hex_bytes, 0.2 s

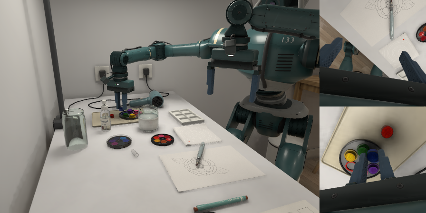R -170 327 973, -1 100 0, -91 -1 41, 21. L 197 172 622, 0 100 0, -79 0 62, 110. Base. Camera 379, 0 32 95, 100 0 0

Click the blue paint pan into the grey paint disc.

7507FC857802803753E30800800800800800800000800800800
